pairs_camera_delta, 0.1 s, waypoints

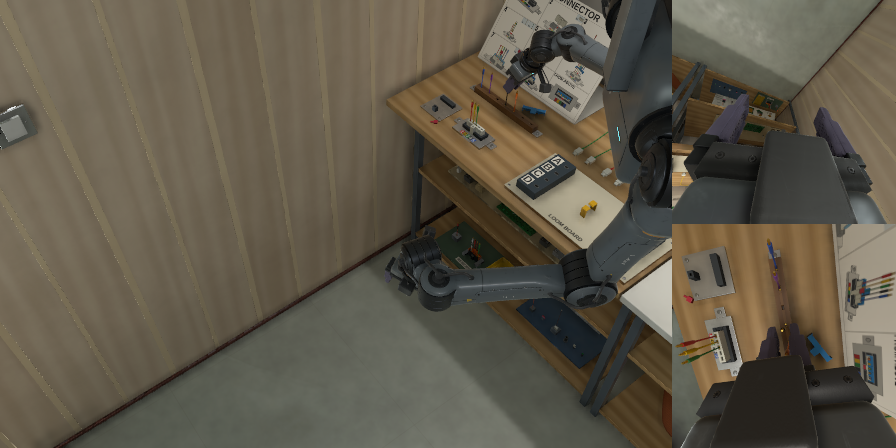R 517 -407 2125, -19 33 93, 81 -47 33, 18. L 169 145 1644, -1 39 92, -85 -49 20, 94. Base. Camera 1496, -6 -64 -76

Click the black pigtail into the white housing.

R: position x=+1 y=+10 z=+11 rotation rx=+0.0 ry=-0.3 rz=+0.3 | L: position x=+0 y=+0 z=+0 | base forward=+0 left=+0 turn_left=+0.0
